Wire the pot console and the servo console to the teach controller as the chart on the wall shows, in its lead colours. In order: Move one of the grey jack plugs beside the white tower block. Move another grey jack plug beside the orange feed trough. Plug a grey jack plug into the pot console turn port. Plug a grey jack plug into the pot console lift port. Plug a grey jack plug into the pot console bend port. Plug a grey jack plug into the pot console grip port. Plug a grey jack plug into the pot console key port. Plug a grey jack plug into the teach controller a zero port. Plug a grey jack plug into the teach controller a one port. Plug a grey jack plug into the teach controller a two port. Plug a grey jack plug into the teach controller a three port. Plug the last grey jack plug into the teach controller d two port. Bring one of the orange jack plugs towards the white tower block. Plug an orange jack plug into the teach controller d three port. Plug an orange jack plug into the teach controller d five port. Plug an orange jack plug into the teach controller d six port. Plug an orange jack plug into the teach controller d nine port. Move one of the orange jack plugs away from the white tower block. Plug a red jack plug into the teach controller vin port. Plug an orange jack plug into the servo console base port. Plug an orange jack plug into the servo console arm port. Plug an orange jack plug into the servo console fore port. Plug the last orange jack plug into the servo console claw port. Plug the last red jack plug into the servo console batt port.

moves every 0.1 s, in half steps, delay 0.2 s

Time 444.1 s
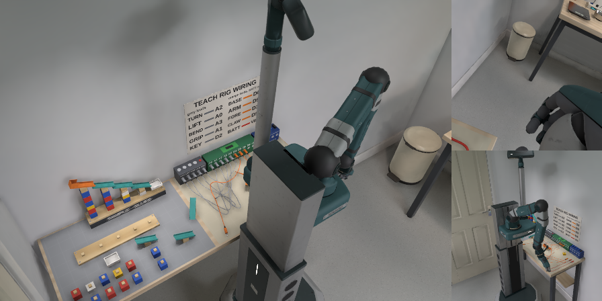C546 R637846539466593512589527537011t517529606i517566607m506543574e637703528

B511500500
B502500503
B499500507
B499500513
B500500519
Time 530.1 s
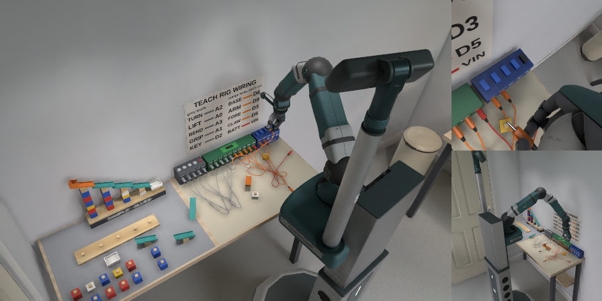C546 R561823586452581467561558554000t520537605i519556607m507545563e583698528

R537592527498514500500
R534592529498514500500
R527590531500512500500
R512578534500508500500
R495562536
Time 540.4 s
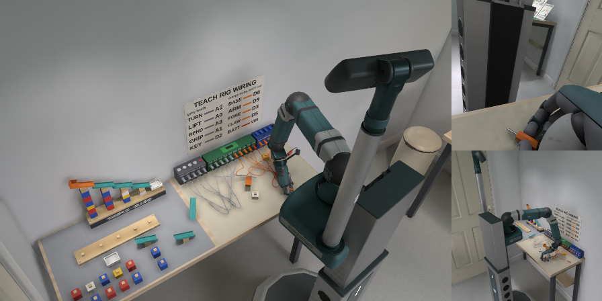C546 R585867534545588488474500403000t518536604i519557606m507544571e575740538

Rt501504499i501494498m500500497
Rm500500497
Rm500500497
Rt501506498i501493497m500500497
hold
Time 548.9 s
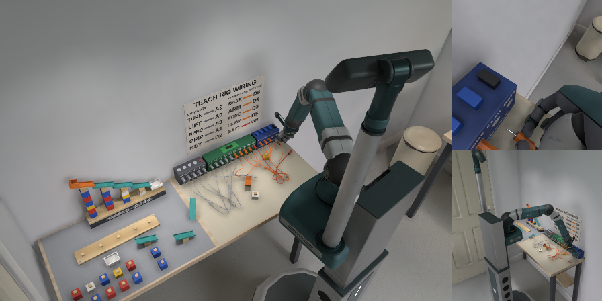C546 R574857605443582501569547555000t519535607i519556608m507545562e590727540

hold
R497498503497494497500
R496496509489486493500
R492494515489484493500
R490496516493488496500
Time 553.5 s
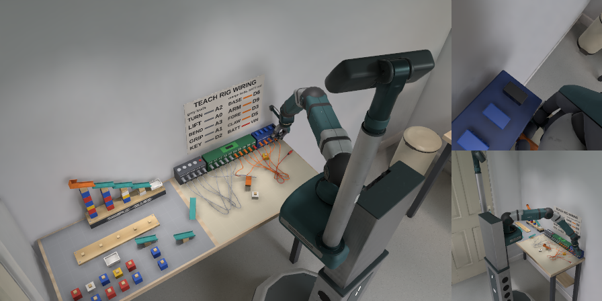C546 R570857611446583484568554550000t519536606i519556608m507545563e589736541

R502500499t502512494i502489493
Rt500504498i500496498
Rt500499500i500501500
Rt500496501i500503500
Rt500495501i500505500
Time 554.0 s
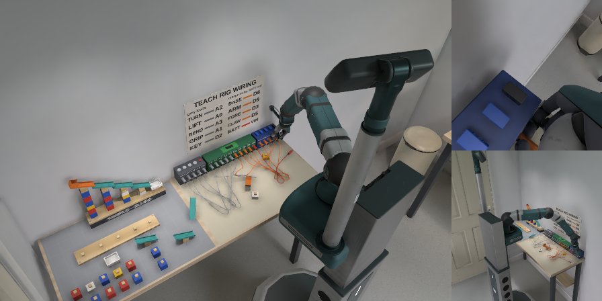C546 R570857611446583484568554550000t520535606i519556608m507545563e589735541

hold
Rt499498499i499504500m500500501
Rt499500499m500499505
R500500498500502500500m500499506
R504500491501508502500t499501500m499500506
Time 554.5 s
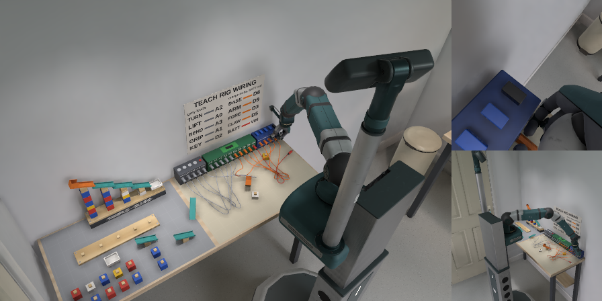C546 R571857611446583484568554550008t519531606i518562608m507545564e589735541

R506498485501514502500m499500506
R505498487501512502500t499500500m500499505
hold
Rm500500502
hold
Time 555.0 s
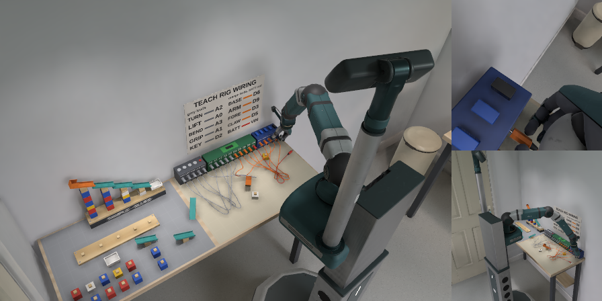C546 R571857609444582489571554545006t518531606i518563608m507543573e589732541

Rt500505500i500495500
hold
Ri501495500
Ri501495500
Rt500497500i500499500
Rt501503497i501494497m500500499
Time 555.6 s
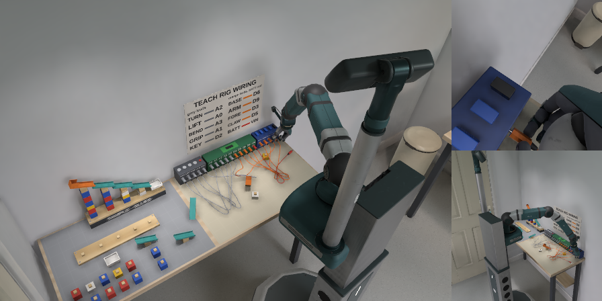C546 R571857609444582489571554545000t518535607i519558608m506544574e589732541

Rt501510494i502490493m500500497
Rt502515491i503486490
R500500502t501513492i502487491m500500497
R496500507t501515492i502485491m500500497
R493500511i503485491m500500497
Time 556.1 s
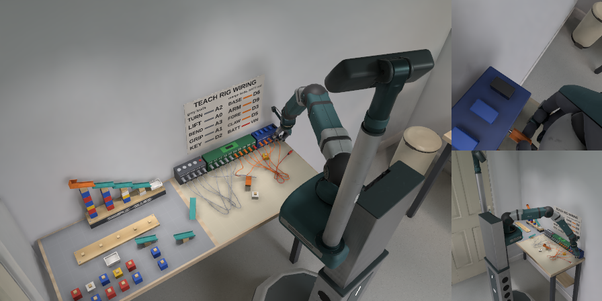C546 R571857609444582489571554545000t518535606i519556607m506544571e589733541

R490498514m500500497
R490498514m500500497
R490498514
R491500510t504515492m500500497
hold
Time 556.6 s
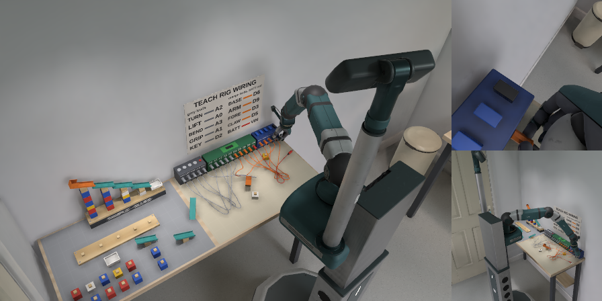C546 R571857610444582489571555545000t516536606i518556608m506544567e589734541

hold
R500500500500500500500m500501498
R503500495t503511494i502488493m500501499
R503500495t501504498i501496498
R505496497500500500500t499499500i499501500m500499501
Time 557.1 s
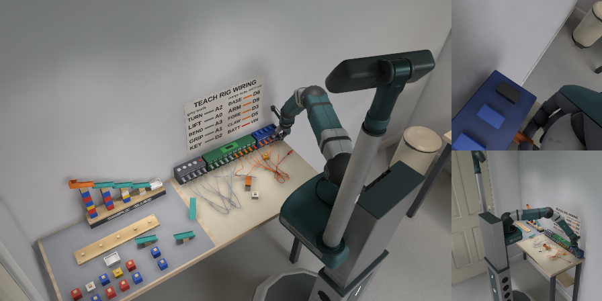C546 R571857610444582489571555545000t517536606i520556608m506545563e589734541

R513482499500502500500t498496501i496503499
R527468492500504500500t498499500i498500500
R544452480502498499500t499498500i499503500m500500501
R553448468507488496500t500495500i499507500m500500505
R550460463514466491500t501492501i499509499m500500506
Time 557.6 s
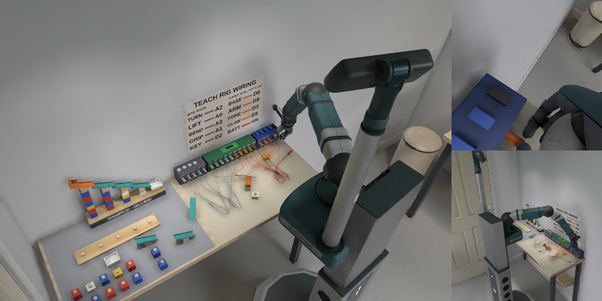C546 R576851608444582490571554545002t516534606i518558609m506544564e592726540

R541478465522446485500t501496500i499505499m500500506
R535490467524434479500t501496500i500505500m500500505
R527498472524434477500t500497500i499504500m500500504
R520506476523434473500
R511514480524436471500t500497500i500502500
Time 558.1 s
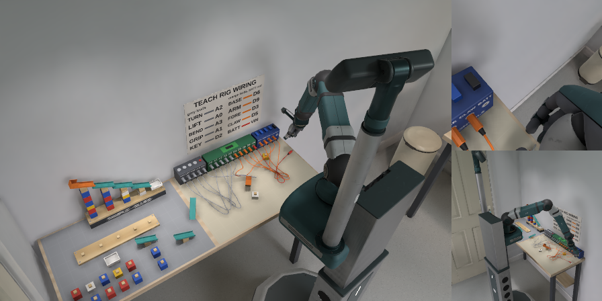C546 R587846599463591485548533581014t517526606i517568608m506543573e597713537

R504522484524436471500i500501500
R499528485522438468500t500498500i500502500
R499530487523440466500
R497534487523444466500
R495548488517458473500
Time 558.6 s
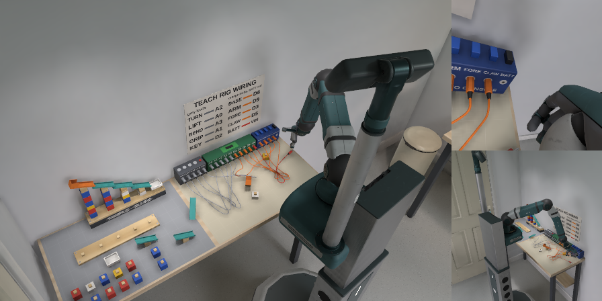C546 R590851595494599491505509599019t517523607i517571608m506543574e597715538

R492558490510474484500t500499500
R493558494504488493500
R499546496
R509528490502502500500
R517512481502504500500
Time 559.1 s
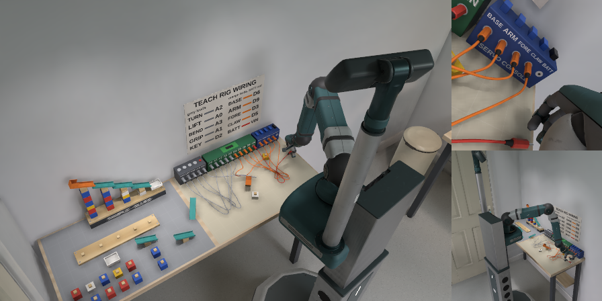C546 R590865593512599502478501598020t517522607i517571608m506543574e595727541

R525504473500506500500
R532500469500508500500
R536500463500508500500
R534500461500510502500
R531500458500510502500
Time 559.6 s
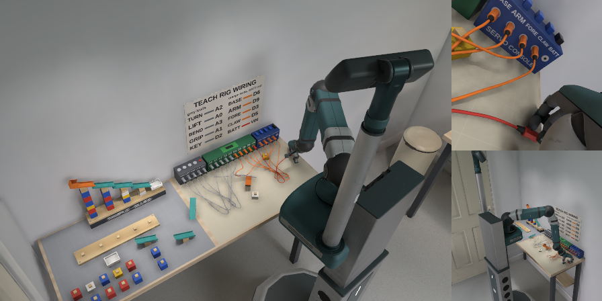C546 R597866586512599502483500599020t517522607i517571608m506543574e599727541

R529500456499510504500
R525500455499512504500
R521500454499512504500
R519494457499510504500
R514486466499510506500
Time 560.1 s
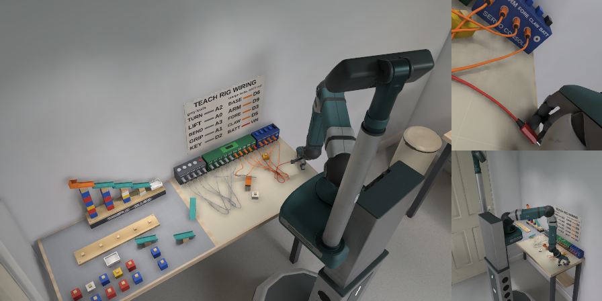C546 R603866575509600501494500600020t517522607i517571608m506543574e604726540

R510466486496516509500
R504450501490522516500t500501500i500499500
R500454508484536525500
R497468505478550532500
R495476505473558535500
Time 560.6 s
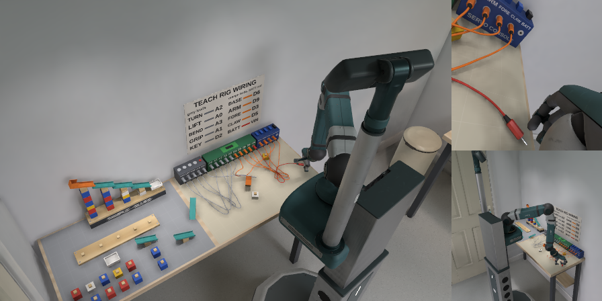C546 R604858571496600494512506599019t517523607i517571608m506543574e606716538

R495478505474560533500
R495478503475562529500t500501500i500499500
R495478503473564526500t499500500
R494478501472564524500t500502499i501497499
R494478501473566520500t500500499i500499500
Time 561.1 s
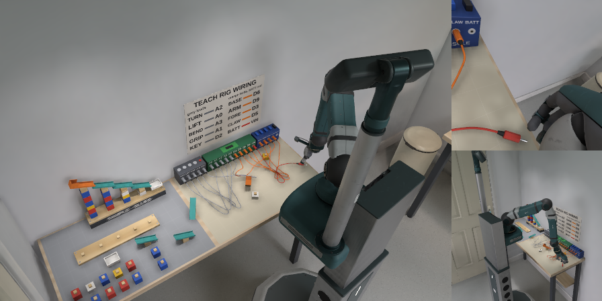C546 R601851571461591484556537574018t517523607i517570608m506543574e606708535

R492478498472566516500t500502499i500498499
R492480500470568513500t500499500i499500500
R494484501471568509500t500502500i500498499
R494492499470568505500t500500501i500500501
R495498497469568501500t500502500i500498500
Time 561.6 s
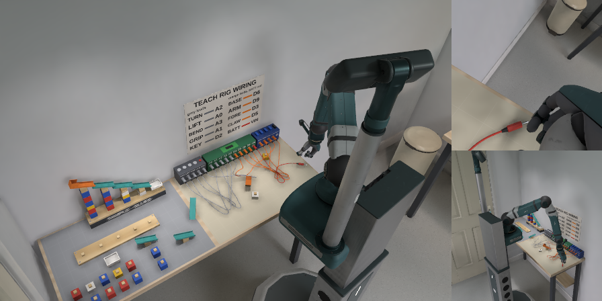C546 R599846571442581491578558525016t517524606i517568607m506543574e605705533

R497504497470568497500t500500501i500501500
R496510499471566493500t500502499i500498499
R496514499470566489500t501500500i500500501
R494516499469566484500t500502499i500497500
R496516499470564480500t500500501i500500501
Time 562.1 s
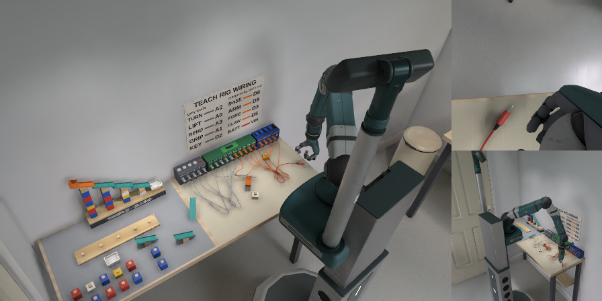C546 R598847571444583507572552455014t517526606i517567607m506543574e603710536

R496516499469562476500t500503500i500498499
R494514501470560472500t500500501i500499500
R493514502471558468500t500502499i500497499
R493516502472556464500t500499500i500500501
R496514501475548467500t500501500
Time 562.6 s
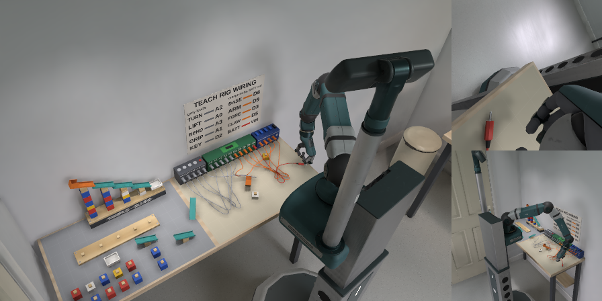C546 R597851571470595507541520411011t517528606i518565607m506543574e598723540

R498512501480536473500i500501500
R500506502490520483500
R500504500498508493500
R500500500
hold
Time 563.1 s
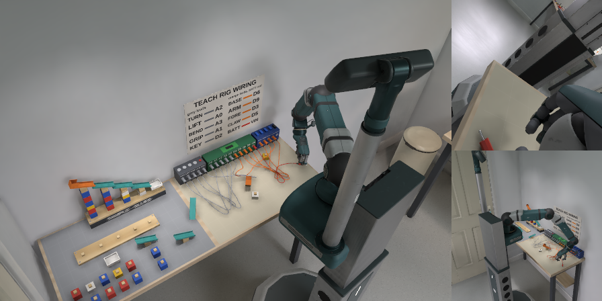C546 R597854571490600498517500401010t517529606i518565607m506543574e596734541

R501504502
R508524510500502500500
R512546517
R512558517500502500500
R507554512500502500500
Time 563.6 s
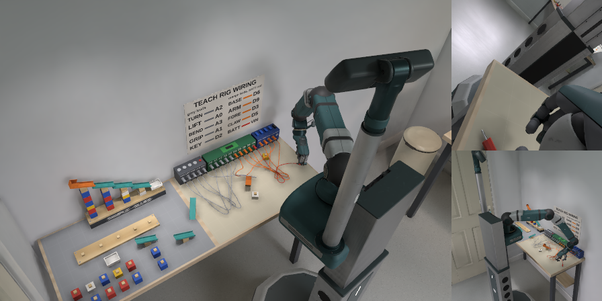C546 R598857573491600499516500401010t517529606i518565607m506543574e597741542

R503534505
R500516500t500505500i500495500
hold
R498502501
R496502501i500496501
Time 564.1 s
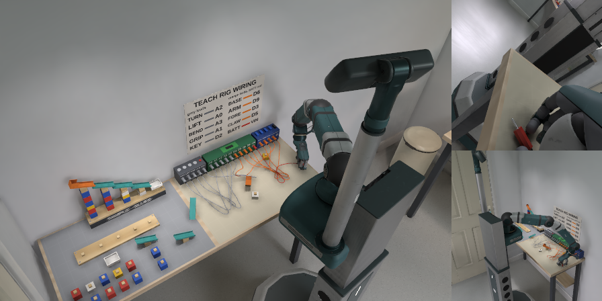C546 R600867575490600498515500401006t517532606i518562607m506543574e598751541

R496502501500498500500i500496501
R496502499t500501500i500496501
Rt501500499i500498499
Rt501507495i501494496m500500498
Rt502513492i502489493m500500497
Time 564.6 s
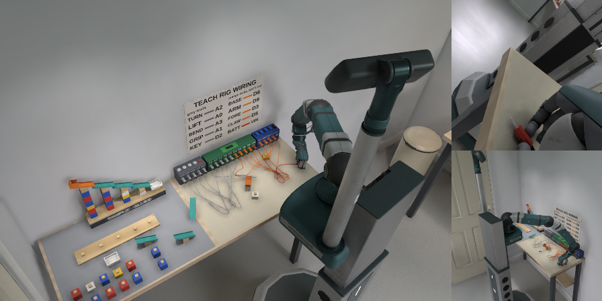C546 R599867575490600498515500401002t517534607i518558607m506543574e597751541

Rt502514492i503488493m500500497
Rt502514494i503487494m500500497
R500498500m500500497
Rm500500497
R500498500t502514493i503487492m500500497
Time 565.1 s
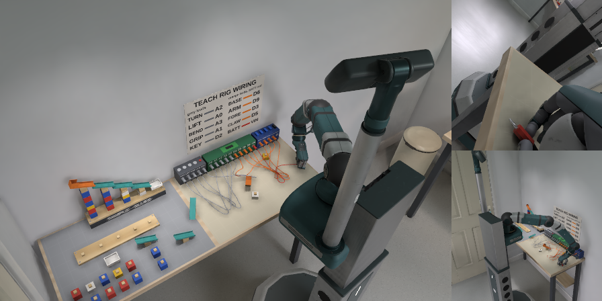C546 R599867575490600498515500401000t518536605i519556606m506543570e597751541

R500496500
R502492500m500500497
R501470502501496502500
R503446505504492507500
R506432510510480517500m500501498
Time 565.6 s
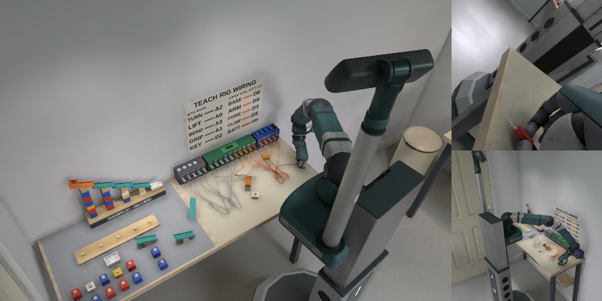C546 R599865575490600498516500401000t517536605i519556607m507544566e597747542

R507434512515468524500
R504448517518460529500
R499464520518458527500
R495480521519456525500
R493488521517454523500
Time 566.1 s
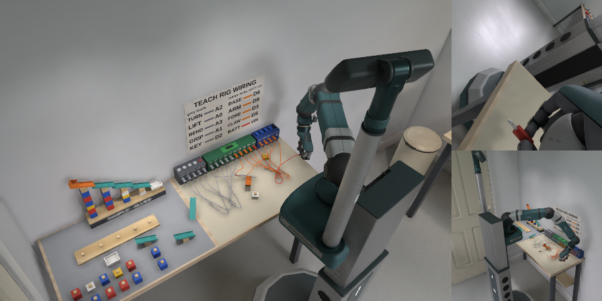C546 R599850578471596506538517409000t517536605i519556607m507545563e600727541

R490494522518454521500
R490496522518454519500
R490496522520452519500
R490496522519450517500
R490494524519452515500
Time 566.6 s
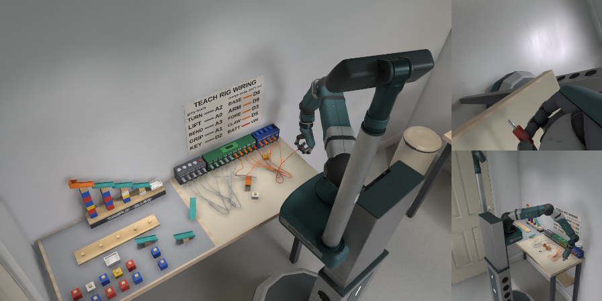C546 R596847584450587504565540436000t517536605i519556607m507545563e601721540

R490494524520452513500
R488496524520450511500
R488496524518450511500
R488498526519450509500
R485500529519450507500
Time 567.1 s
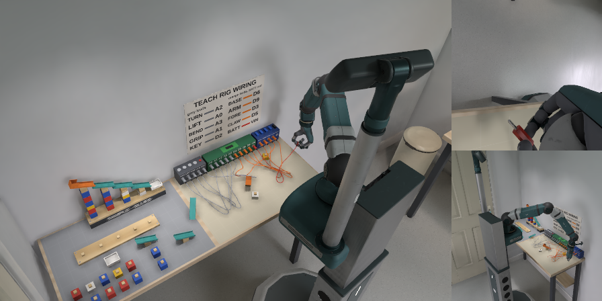C546 R593846590440580493579557478000t517536605i519556607m507545563e600719539

R478506532517448504500
R473514535517448504500
R465526541516452502500
R462534548514456501500
R464542547510468500500
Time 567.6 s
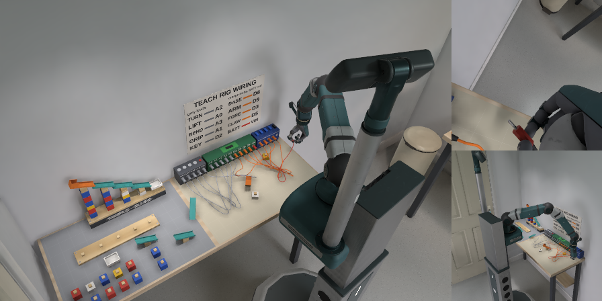C546 R587849599444579476574561529000t517536605i519556607m507545563e597724540

R470542540506482499500
R482526522
R494510509502498500500
Rt503513494i503486491
hold
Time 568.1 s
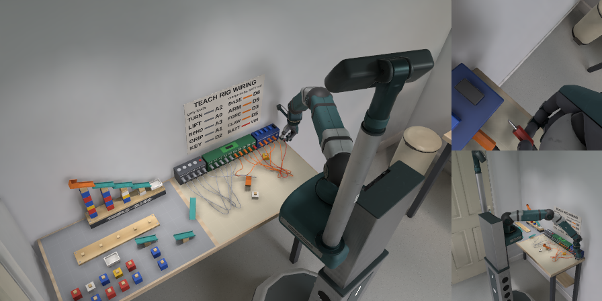C546 R581856607449581471568559543000t517536605i519556607m507545563e594737542

R500500500
R497504505502490500500
R493508511502480499500
R490508514502482499500
R488504516502490500500
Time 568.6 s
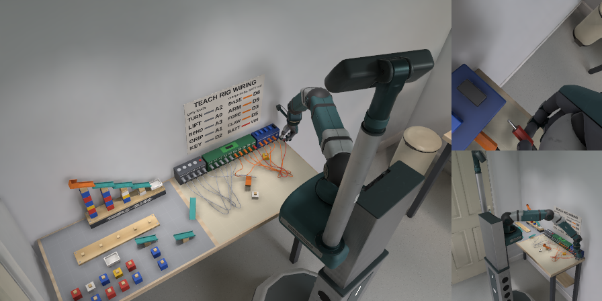C546 R580857608450581469566559547000t518536605i519556607m507545563e594739542

R488500516502494500500
R488500514
R493498511
R497498505500500500500
hold
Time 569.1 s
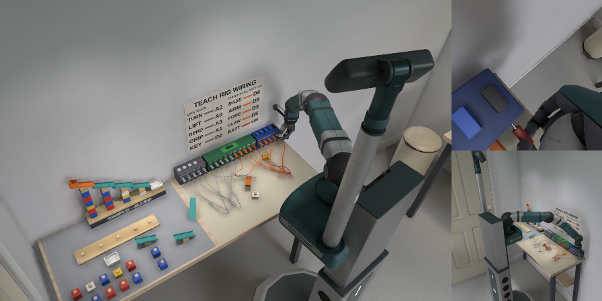C546 R578858611453581466562558553000t518536605i519556607m507545563e593744541

hold
hold
R494498507500502500500
R491496512
R490498514
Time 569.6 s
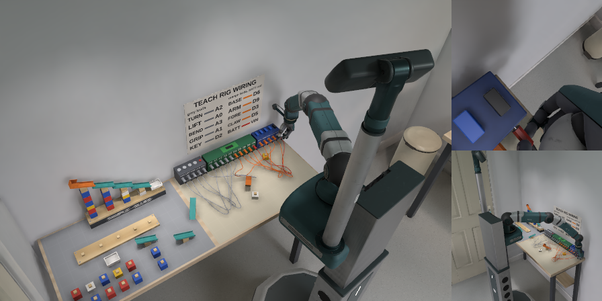C546 R578858612453581466562558553000t518536605i519556607m507545563e592745541

R490498516
R490498514
R491498510
R492498508
hold
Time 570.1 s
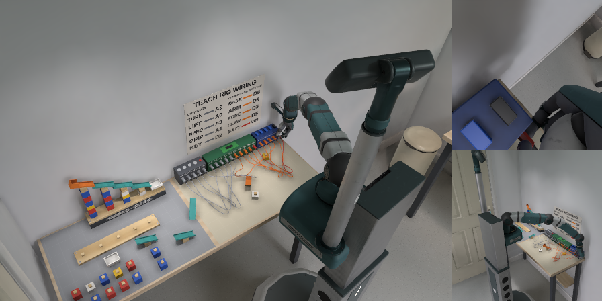C546 R576858614452581466563558552000t517536605i519556607m507545563e592748541

hold
R498498501
R501500494500500500500t503510495i502489493
R501500496t501503499i501496498
R500498498t499499500i499501500
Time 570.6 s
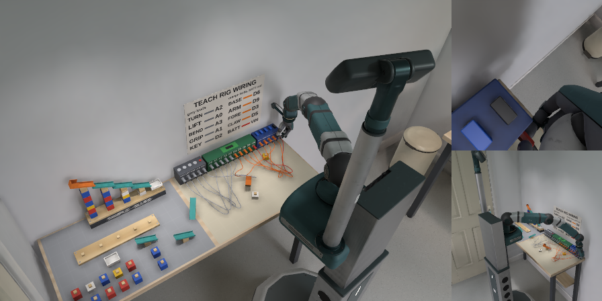C546 R576858613452581467563558552000t518536605i520556607m507545563e592746541

R508486502500502500500t498496502i496503500
R520474503500504500500t498495501i498504499
R534456494500506500500t499493500i498508499m500499505
R544444482500506500500t500495499i499506500m500500506
R552436465500508500500t501495500i499506501m500500506
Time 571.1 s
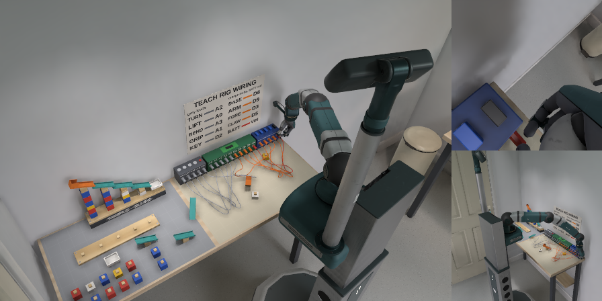C546 R580853613451581468564558550007t516531607i518562607m507544564e594740542

R557436450500510500500t500494500i499506501m500500506
R560436440498510500500m500499505
R560436438498510500500t500495500i500505500
R560436438498512500500t500496500i500504500
R559436436498512500500t500496500i500506499
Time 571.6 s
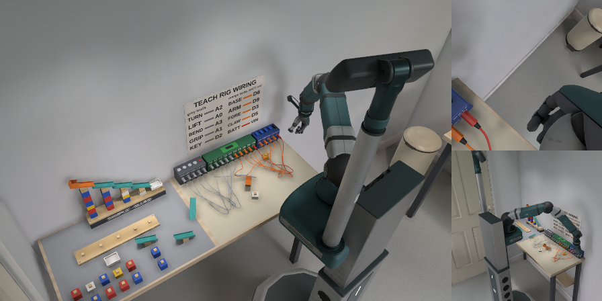C546 R595836600449581473568558544019t516523606i517571608m507543573e602713537

R559438436498512500500t499496501i499505500
R558440440498512500500t499495501i499505500
R549448450498512500500
R538460460498510500500
R522478478
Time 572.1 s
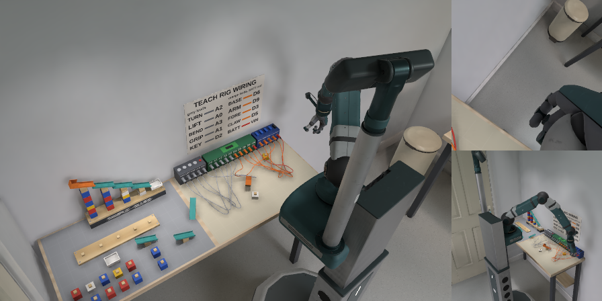C546 R609820585446581479573558536029t516516607i516578608m507543574e610693526

hold
R500500500
hold
hold
hold
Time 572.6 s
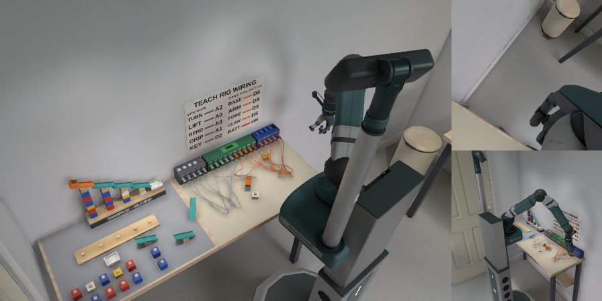C546 R612818582445581480574558534030t516515607i516579608m507543574e611690524

hold
hold
hold
hold
hold
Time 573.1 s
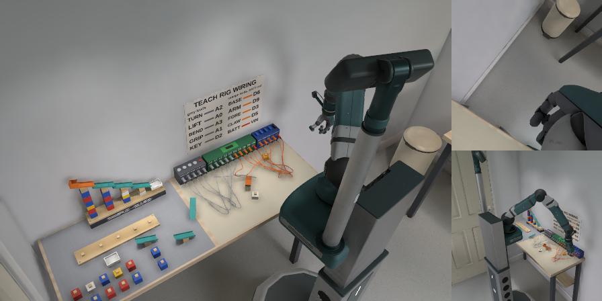C546 R612817582445581480574558534030t516515607i516579608m507543574e611690524

hold
hold
hold
hold
hold
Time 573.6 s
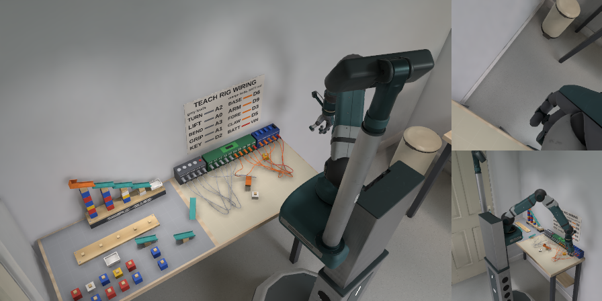C546 R612818582445581480574558534030t516515607i516579608m507543574e611690524

done
